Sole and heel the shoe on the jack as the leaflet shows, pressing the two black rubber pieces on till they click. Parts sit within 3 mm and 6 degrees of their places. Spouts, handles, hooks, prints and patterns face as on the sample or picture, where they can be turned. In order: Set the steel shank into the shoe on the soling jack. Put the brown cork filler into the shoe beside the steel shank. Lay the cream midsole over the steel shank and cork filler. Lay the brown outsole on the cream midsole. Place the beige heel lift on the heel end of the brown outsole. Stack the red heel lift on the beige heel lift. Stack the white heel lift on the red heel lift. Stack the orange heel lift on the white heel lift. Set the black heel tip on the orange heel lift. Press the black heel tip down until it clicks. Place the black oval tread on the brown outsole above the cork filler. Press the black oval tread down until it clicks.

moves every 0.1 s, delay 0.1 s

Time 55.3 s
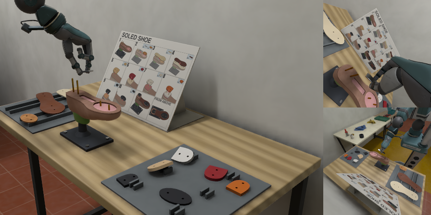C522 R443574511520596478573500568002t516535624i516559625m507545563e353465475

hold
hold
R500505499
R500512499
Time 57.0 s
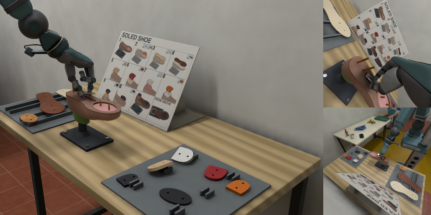C522 R444590509521595477572501569002t516535624i516558625m507545563e364469479

R500503500
R500502501
R499502501500500500500
hold
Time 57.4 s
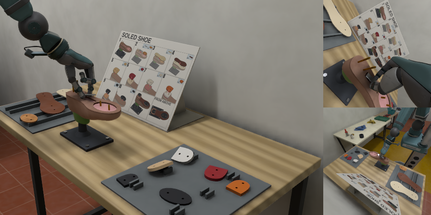C522 R444591509522595476571501570002t516535624i516558625m507545563e365470479

R499502501
hold
hold
hold
R500500500500500500500
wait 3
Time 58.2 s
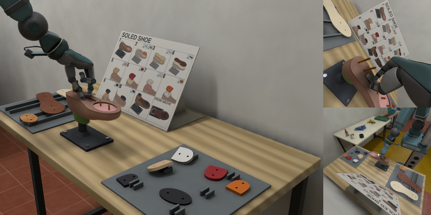C522 R444591510522595477571501570002t516535624i516558625m507545563e365470479

Rt500508498i501493498
Rt500501500i500499500
Rt500498500i500502500
Rt500496500i499504500
Rt500496500i499505500
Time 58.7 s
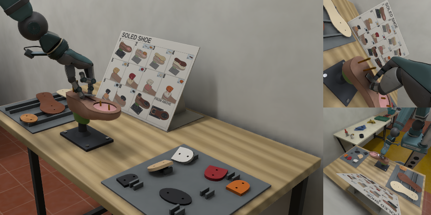C522 R444591510522595477571501570005t515532625i516560625m507545563e365470479

Ri500504500
Ri500503500
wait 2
R499501500
R499501501
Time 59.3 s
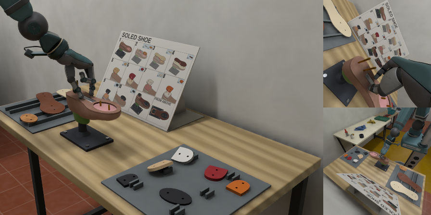C522 R444591510522595477571501570010t515530625i515564625m507545563e365470479

Rt501499500
R499499500t501499499
R499495500
R500490500m500500501
R500488500m500498504
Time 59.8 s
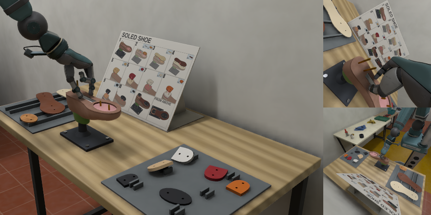C522 R444590510522595477571501570011t516529624i515564625m507545563e363469479

R501488498t500489501i500511500m500497506
R502487492499500499500t500487501i500513500m500499505
R503483485498500497500t500491500i500509500m500500503
R504478476496500496500t500489500i500511500m500501506
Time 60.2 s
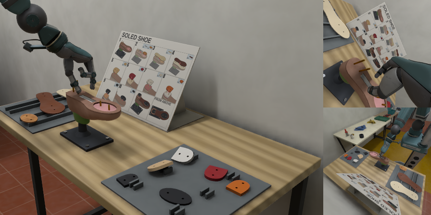C522 R444585508523594476571501570024t516519625i515575625m507543569e359467477

R505475472496500495500
R504478475496500495500
R502485483
R502493491
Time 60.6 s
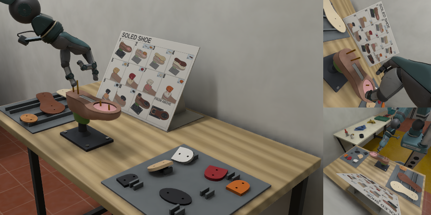C522 R446576498529591472571499570037t516511624i515583625m507544574e352464472

R501498496499500500500
hold
hold
R500500500 B498500500
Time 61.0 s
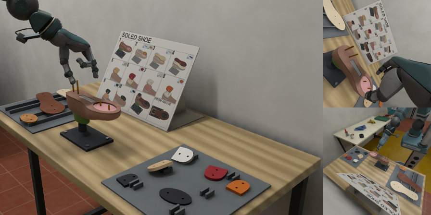C522 R446575497529591471571500570038t516511624i515583625m507544574e352464472

B492500500
B482500500
B470500499
B459500499
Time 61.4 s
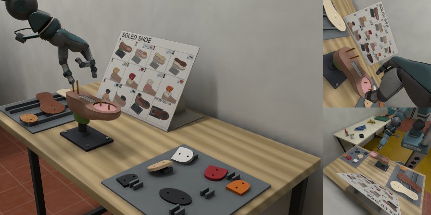C522 R443575500529591471571500571038t516511624i515583625m507544574e347464477

B450500499
B443500499
B437500499
B432500499
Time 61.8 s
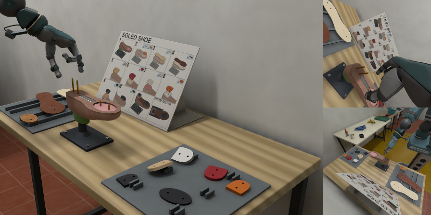C522 R429575516529591471571500571038t516511624i515583625m507544574e332464493

B429500500
B428500500
B430500500
B433500500
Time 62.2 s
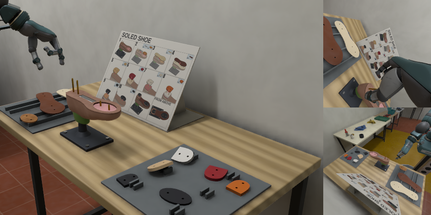C522 R409575537529591471571500570038t516511624i515583625m507544574e312464515

B438500500
B444500500
B453500500
B462500500
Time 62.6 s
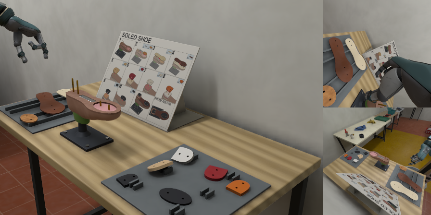C522 R392575555529591470571500570038t516511624i515583625m507544574e296464532

B473500500
B484500500
hold
hold
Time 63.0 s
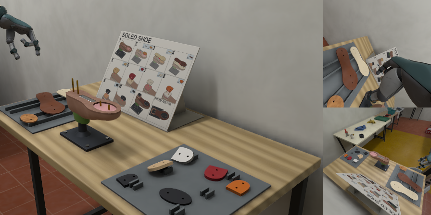C522 R385575562529591470571500570038t516511624i515583625m507544574e291464537

hold
hold
hold
hold
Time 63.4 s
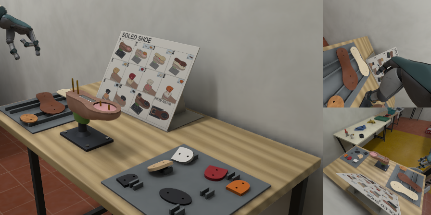C522 R386575562529591470571500570038t516511624i515583625m507544574e291464537

hold
R501513493499500499500
R502527485498500497500
R503541478496500496500
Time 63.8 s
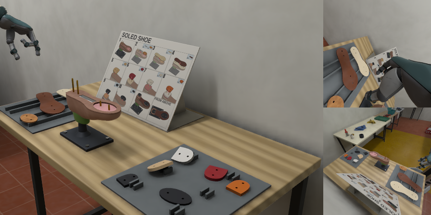C522 R386578560530590470571500570038t516511624i515583625m507544574e295465538

R502548473495500495500
R501552471495500495500
R501553471495501495500
R501552472495501495500
